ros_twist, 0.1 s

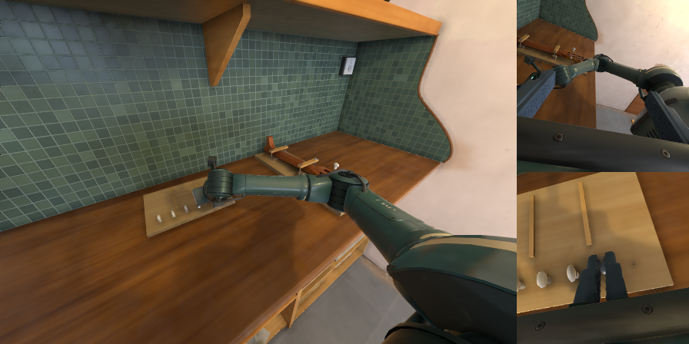R 595 -90 44, 72 6 -69, 10 -100 1, 8. L 347 164 381, 2 -99 -13, -98 -5 19, 110. Base. Head -26 32. Camera 110 -39 428, 76 -37 -53, -44 -90 0

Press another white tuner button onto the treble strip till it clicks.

right_twist: {linear: {x: -0.055, y: -0.178, z: 0.071}, angular: {x: 0.00, y: 0.00, z: 0.00}}
right_gripper: {position: 0.000}
left_twist: {linear: {x: 0.000, y: 0.000, z: 0.000}, angular: {x: 0.00, y: 0.00, z: 0.00}}
left_gripper: {position: 0.110}
cmd_vel: {linear: {x: 0.000, y: 0.000}, angular: {z: 0.00}}
head: {pan: 0.00, tilt: 0.00}
